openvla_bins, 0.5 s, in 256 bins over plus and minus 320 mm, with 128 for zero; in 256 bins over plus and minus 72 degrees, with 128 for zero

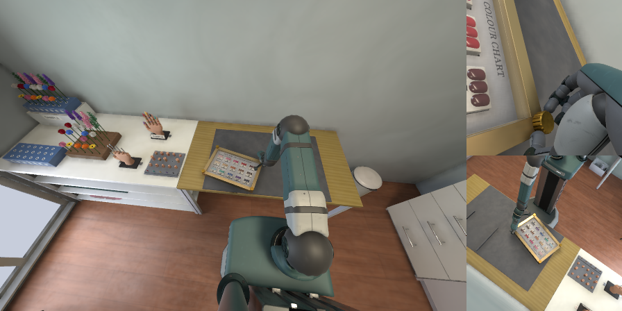R 202 43 1092, 22 50 84, -26 -80 55, 16, tips 16 25 107, 17 69 108, 7 43 73. Base. Camera 967, 0 -56 -83

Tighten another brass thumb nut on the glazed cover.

128 128 128 128 128 128 27 128 128 128 128 125 128 128 128 128 128 128 128
